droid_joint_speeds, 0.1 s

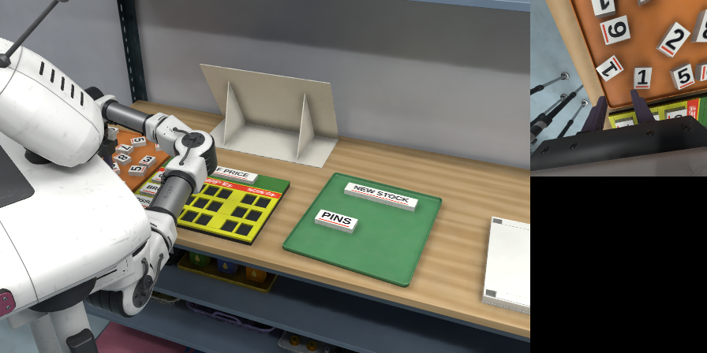R joints -28 102 -87 83 -78 94 -7, 432 541 957, -1 0 -100, 88 48 -1, 42. Torso joints 592. Base. Camera -7 -773 1801, 51 67 -55, 79 -61 -1

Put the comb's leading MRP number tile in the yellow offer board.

[-0.71, -0.05, -0.15, -0.85, -0.08, 0.01, -0.07, 0.62, 0.000, 0.000, 0.000, 0.00]
